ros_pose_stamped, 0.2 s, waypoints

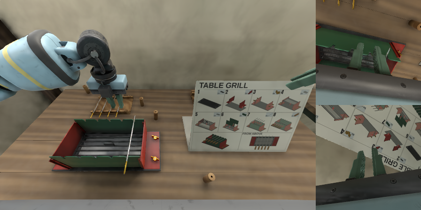R 441 -377 313, 47 1 -88, -58 76 -30, 16. L 487 161 175, 0 0 -100, 1 -100 0, 22. Base. Head 0 47. Camera 199 0 478, 69 0 -73, 0 -100 0
right_pose: {position: {x: 0.4411, y: -0.3765, z: 0.3127}, orientation: {x: -0.337, y: 0.910, z: -0.078, w: 0.229}}
right_gripper: {position: 0.0158}
left_pose: {position: {x: 0.4875, y: 0.1609, z: 0.1747}, orientation: {x: -1.000, y: -0.006, z: 0.002, w: 0.001}}
left_gripper: {position: 0.0215}
base: {forward: 0.0000, left: 0.0000, turn_left: 0.000}
head: {pan: 0.000, tilt: 0.813}

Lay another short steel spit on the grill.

right_pose: {position: {x: 0.4417, y: -0.3766, z: 0.3131}, orientation: {x: -0.337, y: 0.910, z: -0.078, w: 0.229}}
left_pose: {position: {x: 0.5863, y: 0.2021, z: 0.1262}, orientation: {x: -1.000, y: 0.001, z: 0.001, w: 0.004}}
base: {forward: 0.0000, left: -0.0001, turn_left: 0.000}
head: {pan: -0.016, tilt: 0.796}
